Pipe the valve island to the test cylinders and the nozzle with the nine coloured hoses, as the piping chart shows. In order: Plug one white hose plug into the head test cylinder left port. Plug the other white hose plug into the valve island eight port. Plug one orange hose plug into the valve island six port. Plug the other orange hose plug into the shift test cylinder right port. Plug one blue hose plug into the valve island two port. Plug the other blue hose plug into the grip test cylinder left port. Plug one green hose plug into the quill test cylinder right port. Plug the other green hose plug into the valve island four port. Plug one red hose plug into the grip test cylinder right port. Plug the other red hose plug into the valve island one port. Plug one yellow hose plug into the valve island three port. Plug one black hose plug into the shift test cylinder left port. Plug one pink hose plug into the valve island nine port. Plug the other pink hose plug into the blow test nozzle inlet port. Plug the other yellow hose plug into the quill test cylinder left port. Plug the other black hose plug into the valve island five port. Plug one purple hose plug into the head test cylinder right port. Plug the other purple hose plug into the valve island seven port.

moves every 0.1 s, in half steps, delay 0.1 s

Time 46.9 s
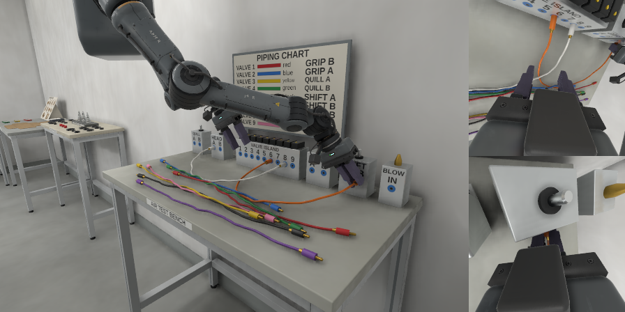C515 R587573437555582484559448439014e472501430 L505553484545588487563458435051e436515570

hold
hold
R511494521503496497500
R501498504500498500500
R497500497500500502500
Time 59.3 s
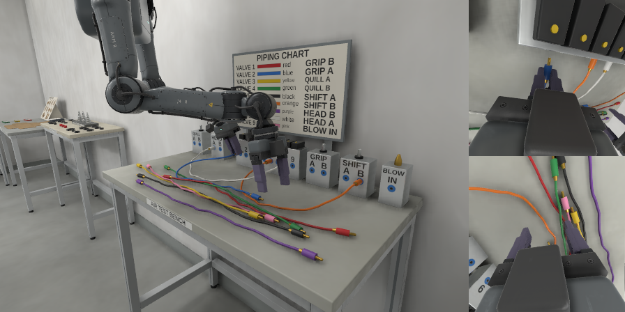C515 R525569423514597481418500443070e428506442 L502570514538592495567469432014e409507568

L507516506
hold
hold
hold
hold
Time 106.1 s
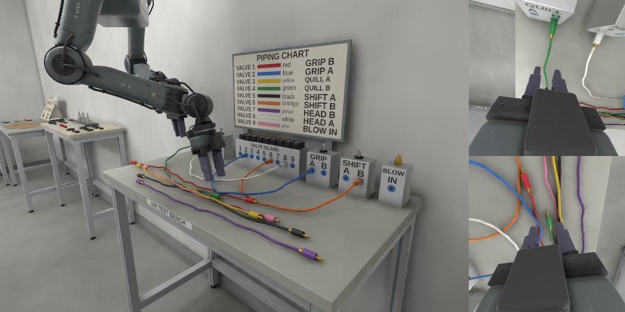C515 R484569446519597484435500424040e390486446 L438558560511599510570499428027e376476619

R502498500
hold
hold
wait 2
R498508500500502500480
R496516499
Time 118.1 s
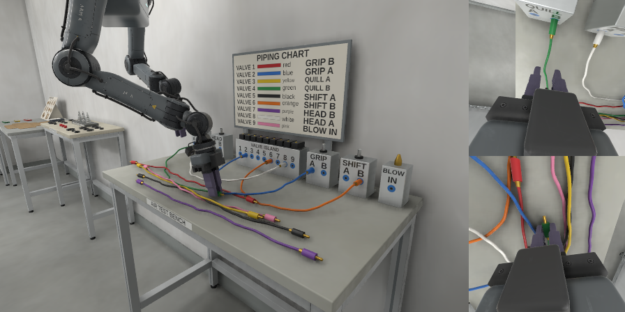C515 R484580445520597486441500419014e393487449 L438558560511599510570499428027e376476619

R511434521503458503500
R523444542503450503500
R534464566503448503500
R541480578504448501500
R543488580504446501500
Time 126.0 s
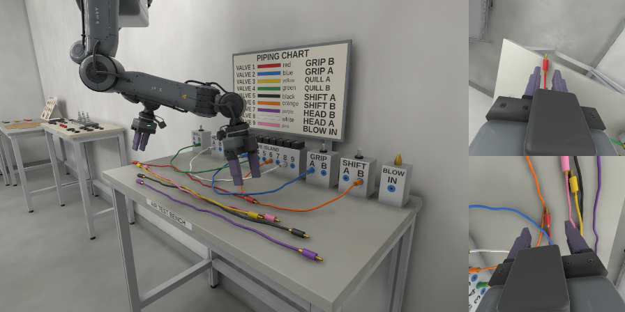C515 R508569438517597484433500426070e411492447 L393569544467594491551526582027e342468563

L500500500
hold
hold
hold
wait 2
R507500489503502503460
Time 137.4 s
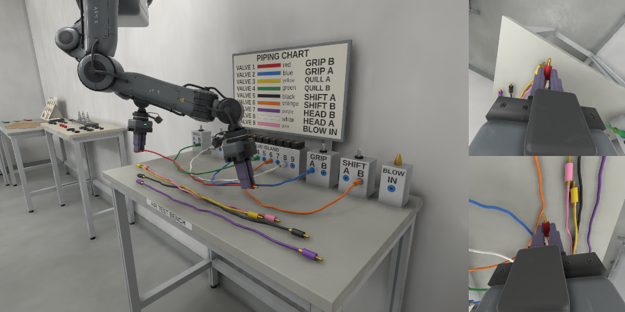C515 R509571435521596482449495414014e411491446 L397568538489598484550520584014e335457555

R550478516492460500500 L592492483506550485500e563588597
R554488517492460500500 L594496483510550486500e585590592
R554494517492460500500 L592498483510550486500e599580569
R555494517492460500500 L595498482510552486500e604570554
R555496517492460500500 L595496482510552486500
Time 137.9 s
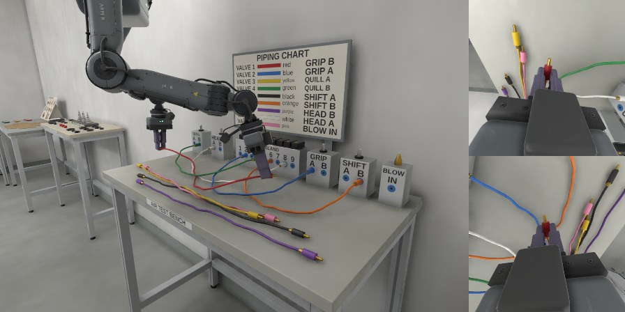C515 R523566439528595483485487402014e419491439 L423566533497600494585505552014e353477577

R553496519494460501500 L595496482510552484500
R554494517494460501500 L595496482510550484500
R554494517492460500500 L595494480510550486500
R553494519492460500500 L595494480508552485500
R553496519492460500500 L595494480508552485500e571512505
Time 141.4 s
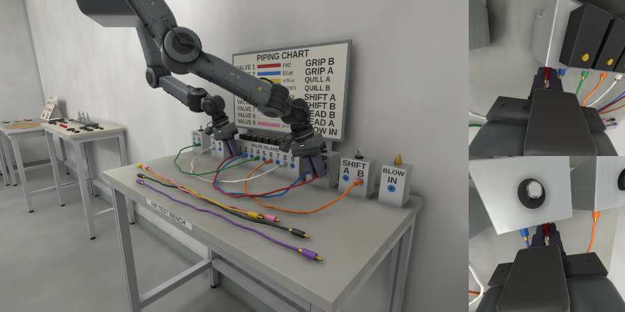C515 R564573455537593496567470432014e465479442 L499573522536593498567473431014e414491578

R513498515502498499500 L515500516
L513500513502500499500
L510500511
hold
hold
R512494517503498497500 L516498518502498499500
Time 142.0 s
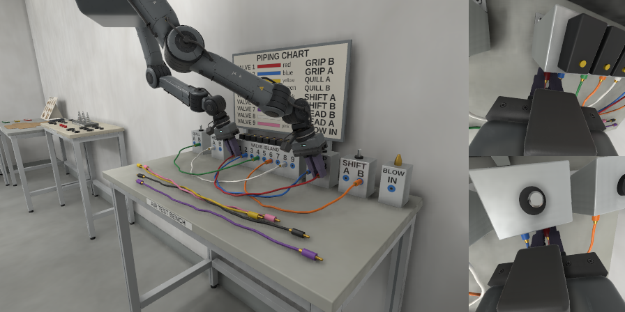C515 R565573456537593497567470432014e467478444 L500573523536593498567473431014e415491579

R521492525 L523498526503498497500
R527490535505496495500 L530498536505496495500
R533488543506496491500 L537496542506494493500
R535488543 L537496542
R531488540 L530496536
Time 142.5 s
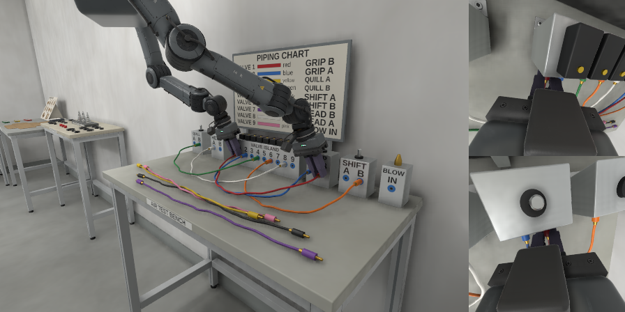C515 R566573457538592496567470432014e469477445 L501573525536593499567473431014e415491579

R516494520505498497500 L518498519502498499500
R501500502502500500500 L503500503500500500500
R497502495500500502500 L497500495500502500500
R495504495 L495502495
R500502500 L500500500
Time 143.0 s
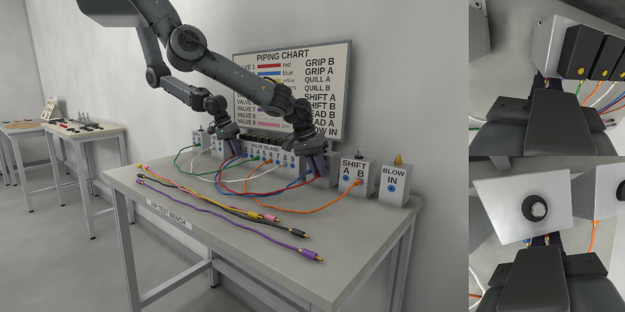C515 R566573457537593496567470432014e469478445 L501573525536593497567473431014e414491579

R504500507500498498500 L505500505500500500500
R504500507 L504500507
L505500505
R503500505502500500500 L505500505502498499500
hold
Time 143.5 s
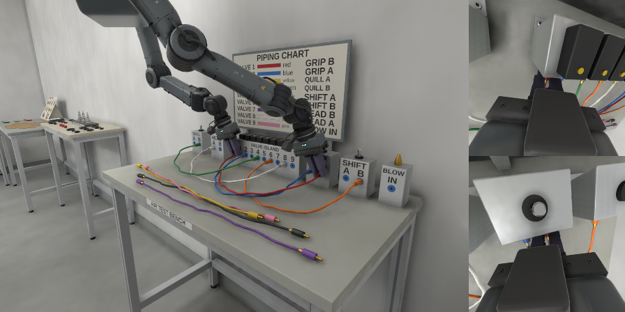C515 R566573457538593496567470432014e469477445 L501573525536593497566473430014e414491579

hold
L501500502500500500500
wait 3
R503500505500500498510 L501500502500500500510
R503500505500500498507 L501500502500500500507
hold
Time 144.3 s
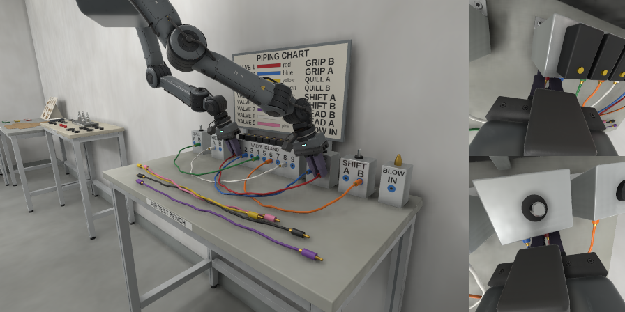C515 R566573457538593496567470432014e469477445 L501573525536593498567473431014e415491578

hold
hold
hold
hold
R492486498 L496494499
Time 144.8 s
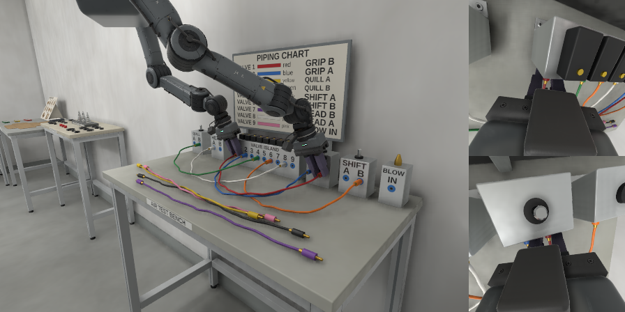C515 R567573458538592497567470432021e469477445 L501573525536593498567473431021e415491579

R483470494501504502506 L494486499
R465462483503520503500 L484476496
R453456472508538502500 L479468495501498502506
R440472459510546500500 L466464498502496507500
R433492443510550500500 L454462501502494509500
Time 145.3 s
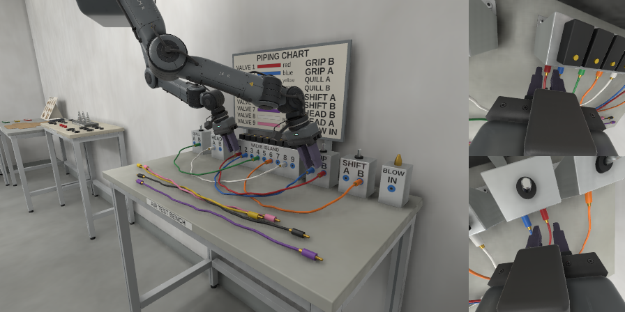C515 R558564454536593493553474419027e457483440 L497567524534594499568474431021e412492581

R429506438512552501500 L443472513504492511500
R429512438512554501500 L434486525504492511500
R429512438512554501500 L433490531504494509500
R429510438512552501500 L430492533504494511500
R428512440510552500500 L435494532504492511500
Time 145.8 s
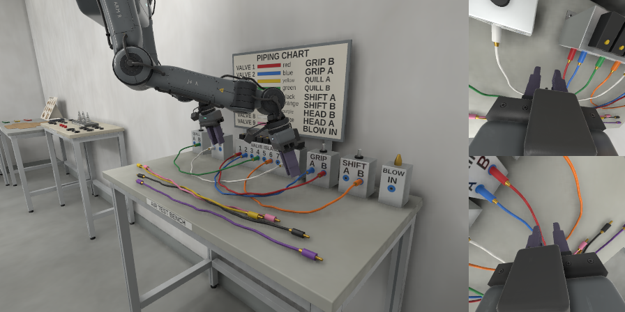C515 R539565437530594488506485401027e436490438 L480560530525597504574483435027e405491589

R430510438510552500500 L433494531504492511500
R430510440510552500500 L435494532504494511500
R428508442510552500500 L439494531504494509500
R431508444510548500500 L449496525502494509500
R438506450510544500500 L460496519501496506500
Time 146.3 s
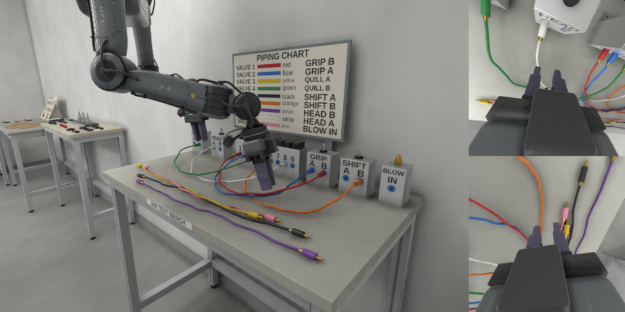C515 R519568420523596485458496409027e421492443 L463558538516598508579492440027e396489598

R452504462508534502500 L472496514501498504500
R469504476504522501500 L481498510501498502500
R484502488502512500500 L491500504501498502500
L498500501
hold
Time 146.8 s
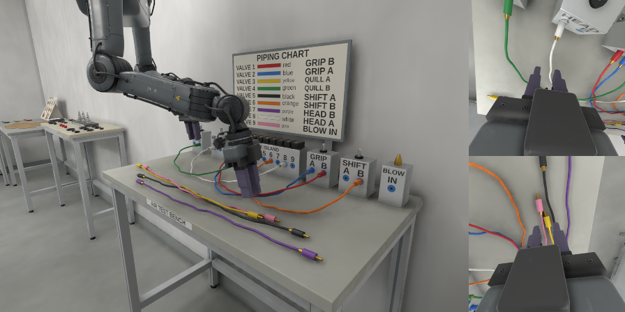C515 R509569413519597485438500422027e415492448 L456558541512599509581495441027e393488602

R502500500
hold
hold
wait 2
R498518501500496500494
R498536501500490500500
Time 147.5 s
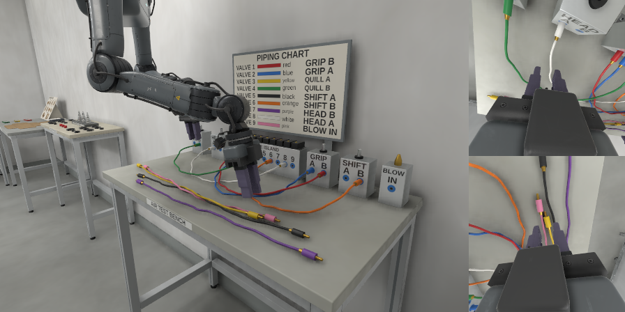C515 R509569413519597485438500421027e415492448 L457558541512599509581496441027e393488602

R498546500500490500500
R501546496500494500500
R500538492500496500500
R499526487
R492514482
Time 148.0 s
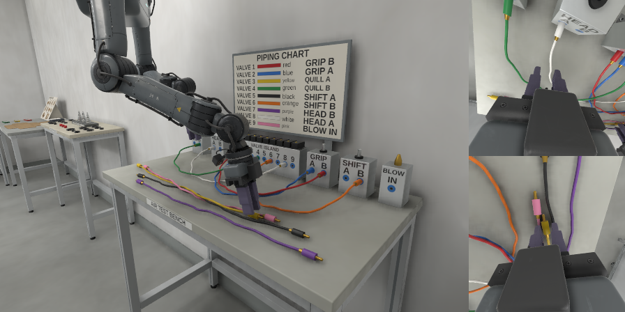C515 R509580412520597486444500417021e419492447 L457558541512599509581495441027e393488602

R485504476
R482500473
R486498474
R492500484
R496500493
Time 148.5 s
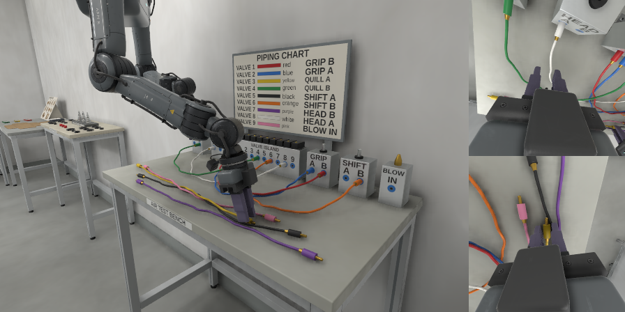C515 R505581405520597486444500417021e418492445 L457558541512599509581496441027e393488602

R501500502
R507500512
R514500520 L500500500
R515500522
R512500517
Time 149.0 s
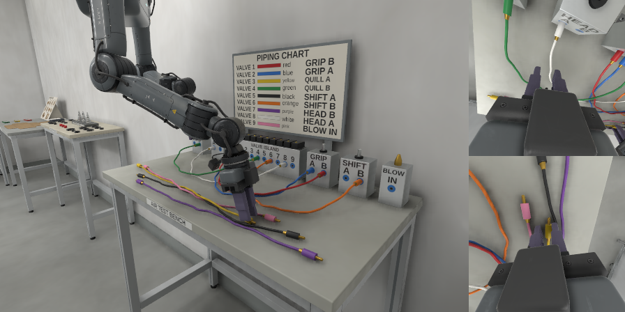C515 R507581408520597486444500417021e419492446 L457558541512599509581496441027e393488602

R504502509
R499508506
R495512505
R495508503
R498504501
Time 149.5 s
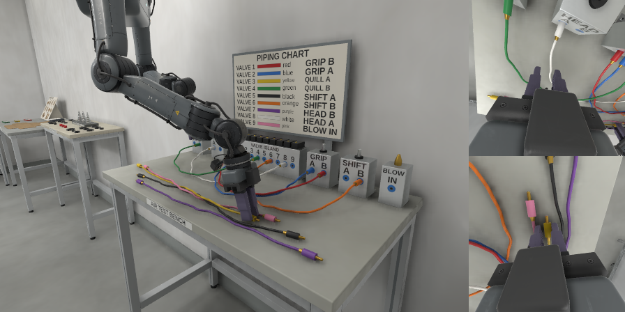C515 R508583410520597486444500417021e419492446 L457558541512599509581495441027e393488602

hold
hold
R500500500500500500479
hold
hold
hold
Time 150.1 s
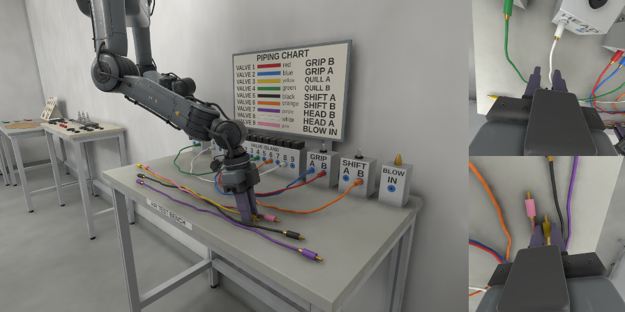C515 R507583410520597486444500417015e419492446 L457558541512599509581495441027e393488602

hold
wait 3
R500482500500498500500
R501460502500492500500
R501438515502480500500
R500428535504468501500
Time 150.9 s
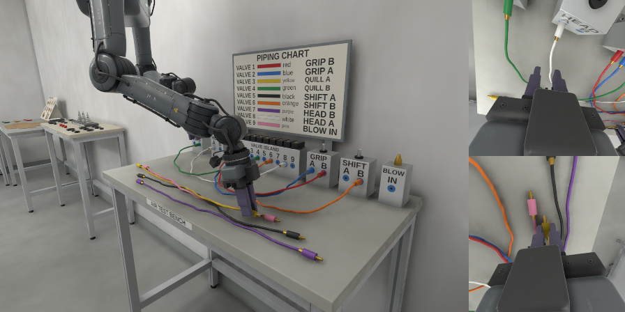C515 R507579410520597487446500416014e417492446 L457558541512599509581496441027e393488602

R499446572504460501500
R500468605504456501500
R499486625504454501500
R499494625504452499500
R497496623506452501500
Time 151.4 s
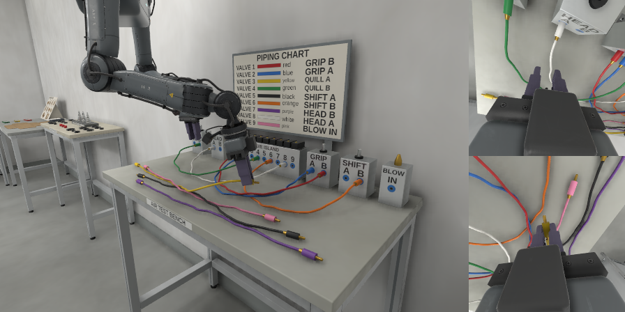C515 R507566432523597498481502402014e409492451 L457558541512599509581496441027e393488602

R497494625506452501500
R499494625506454499500
R497496623506454501500
R497496625504454501500
R497494625504454501500
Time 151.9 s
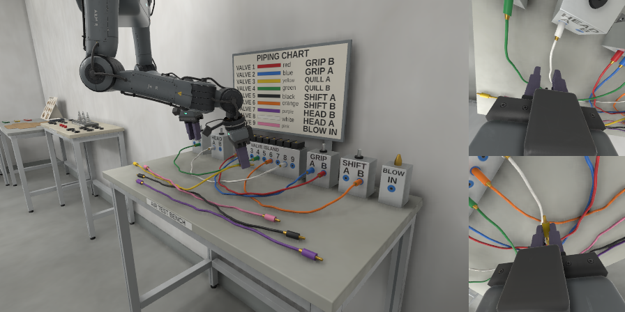C515 R507565467520597512526507404014e409491454 L457558541512599509581496441027e393488602

R495494622506454501500
R496496618506456501500
R499500600504462499500
R502508579502470499500
R507522557502482500500
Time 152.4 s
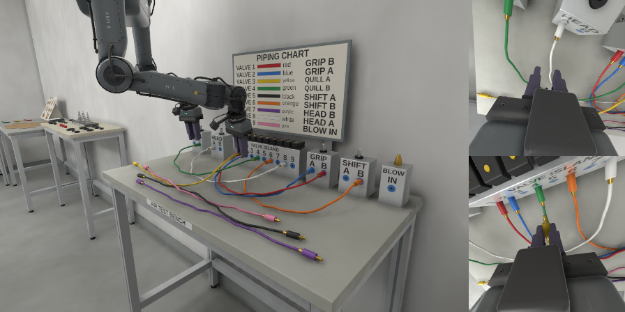C515 R506564499512597522563510423014e417492457 L457558541512599509581496441027e393488602

R511532540
R512534526
R511530515500500500500
R507518506
hold
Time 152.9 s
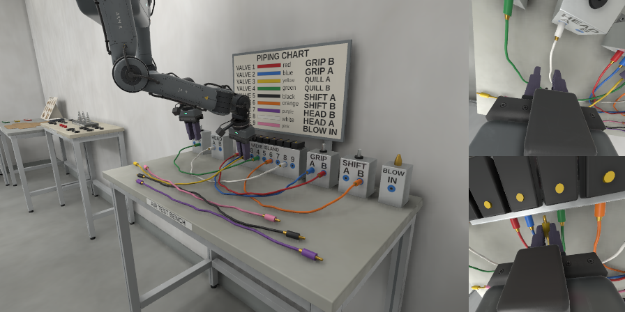C515 R508572510510597524569510429014e426492459 L457558541512599509581496441027e393488602

hold
hold
hold
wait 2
R502500507
R505500512502500500500
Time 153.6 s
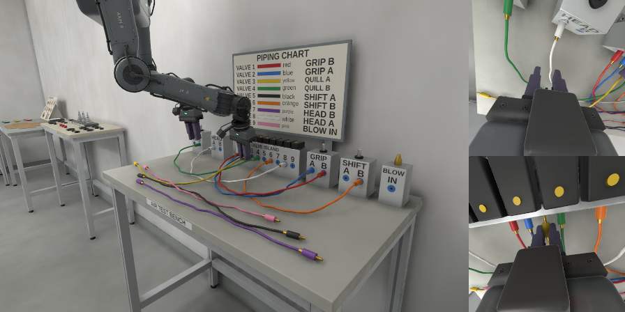C515 R509573510510597524569510428014e426492459 L457558541512599509581495441027e393488602

R509498513
R510498511
R510498509500500498500
R511498513
hold
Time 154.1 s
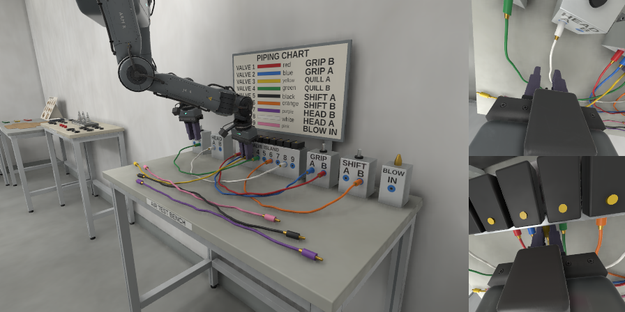C515 R511573512510596524569511429014e429492461 L456558541512599509581495441027e393488602

hold
hold
hold
R511496513503500497500
R518492521505500495500
R524488528508500494500
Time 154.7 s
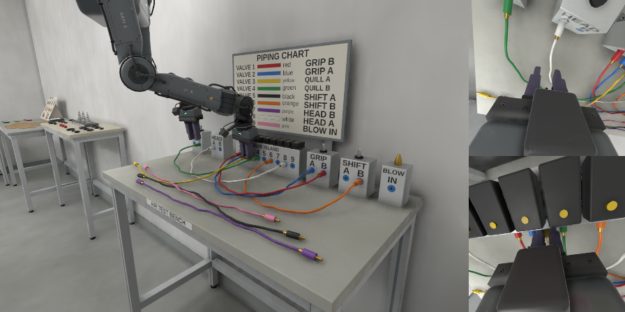C515 R511573513511596524569510428014e430492461 L456558541512599509581495441027e393488602

R530486536
R530484536
R526486531
R513492515505500497500
R501498502500500500500
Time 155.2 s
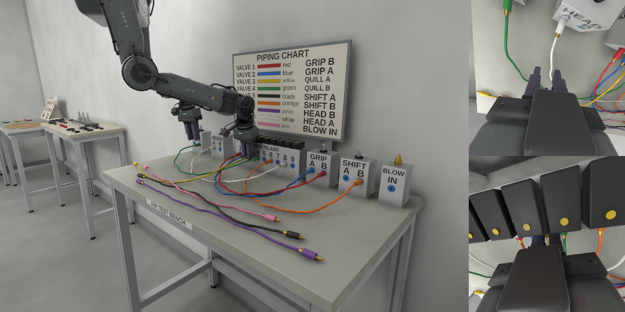C515 R512573514510596525569511428014e432491462 L456558540512599508581496441027e393488602

R495500497
R493502494500500502500
R498500500500500500500
R501498504
R503498505
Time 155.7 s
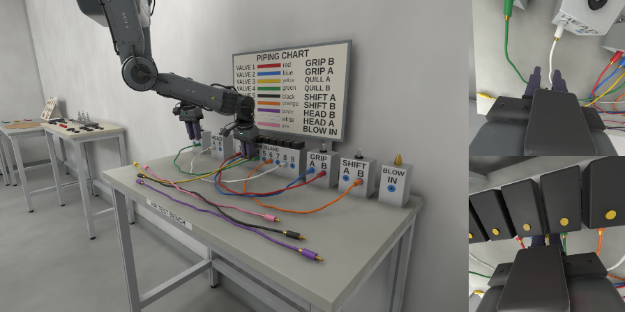C515 R512573514511596524569511428014e431492461 L457558541512599509581495441027e393488602

hold
hold
R501498504502500499510
R501498504502500499507
hold
hold
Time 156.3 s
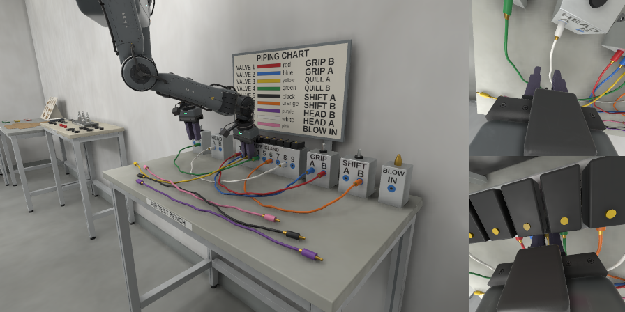C515 R512573514511596525569511428014e431492461 L457558541512599509581495441027e393488602

hold
hold
R498490493
R493472486500502502500
R489460467498512501506
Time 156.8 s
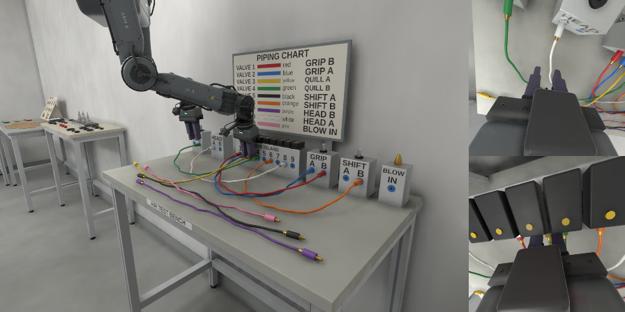C515 R512571514511596525569511428021e430492461 L457558541512599509581495441027e393488602

R490454438496522499500
R497466409496530499500
R510488387498536501500
R521504376498538501500
R524508374496536499500
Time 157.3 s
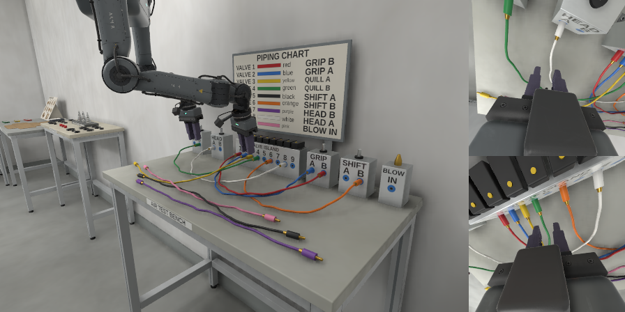C515 R512562494516597520551509414027e419492458 L457558541512599509581496441027e392488602

R522508374496536499500
R520508373496538499500
R521508376496538499500
R522506374496538501500
R522506374496538501500
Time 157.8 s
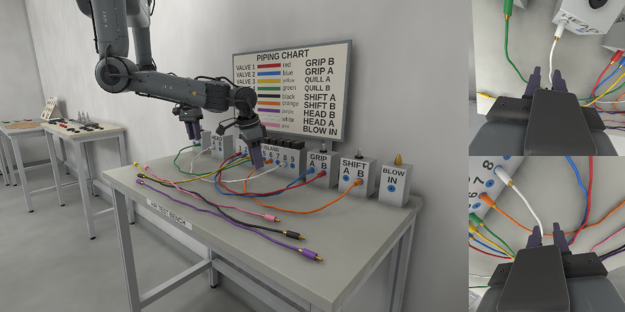C515 R518565459521597510518507402027e418492454 L457558541512599509581495441027e393488602

R522508374496536499500
R522508374496536499500
R521506376496536499500
R520506375496538499500
R518506373496538501500
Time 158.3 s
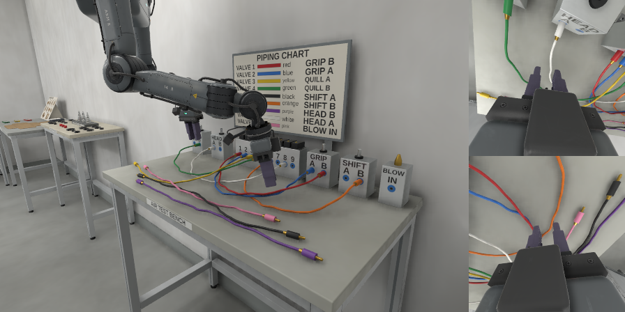C515 R524567424523597500482504402027e427492448 L457558541512599509581495441027e393488602

R519506377496536501500
R517506387496532499500
R511506410496526499500
R506504440496518499500
R504502468498510500500
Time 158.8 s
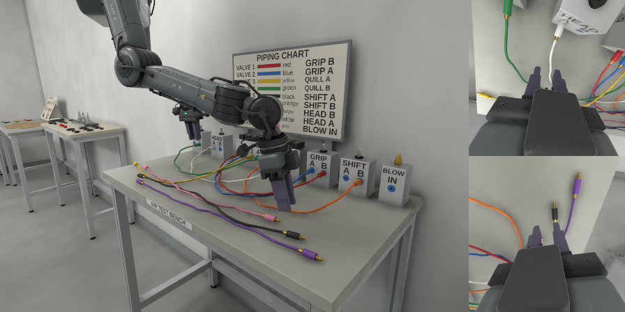C515 R528569393521597490452501412027e439489437 L457558541512599509581495441027e393488602

R501500488
hold
hold
hold
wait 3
R500518500500502500500
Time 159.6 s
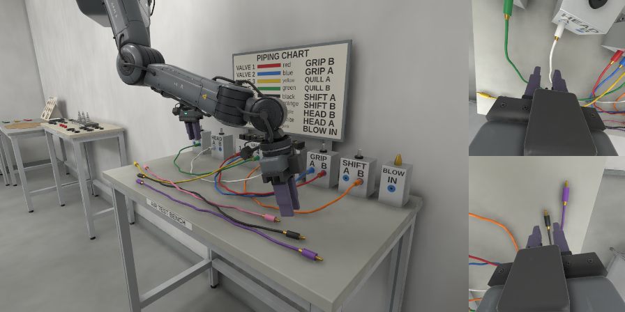C515 R529569388521597488448500414027e441488435 L457558541512599509581496441027e393488602

R502538499500504502500
R502548499500506502500
R502550500
R500544500
R500532500
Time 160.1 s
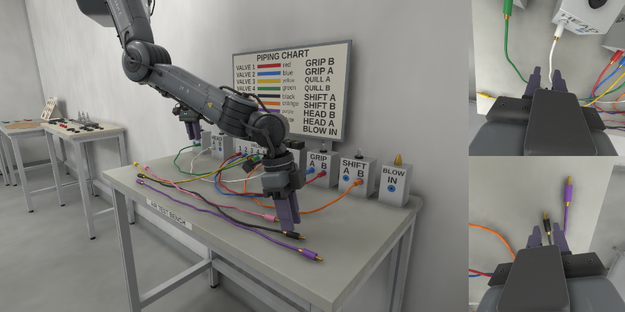C515 R529579388520597487445500416027e446486433 L457558541512599509581495441027e393488602

R500518500
hold
hold
R500500500500500500474
hold
hold
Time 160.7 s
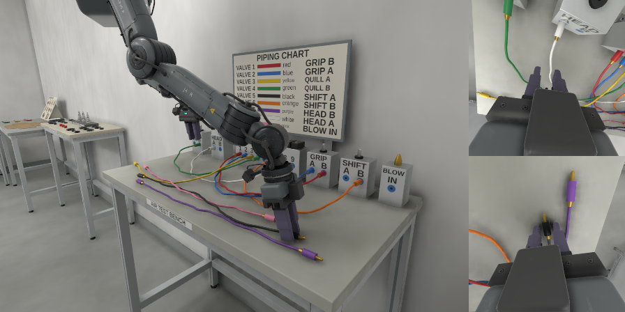C515 R529583388520597487445500416027e449485432 L457558541512599509581495441027e393488602

hold
hold
hold
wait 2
R500482500498498500500
R500462500496492501500
